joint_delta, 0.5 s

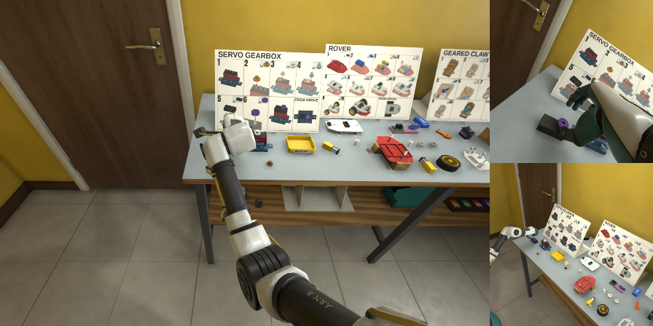R joints 42 -5 80 -22 -56 26, 715 -228 873, 43 -1 -90, 84 -35 41, 40, tips 15 19 124, 24 74 125, 6 74 125, -10 40 66, -22 39 59. Torso joints 253. Base. Head -22 38. Camera 129 -35 1353, 65 -29 -70, -37 -93 4

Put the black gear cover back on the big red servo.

R630503333520354483500t500500500i500500500m500500500r500501500l500500500 B500500500
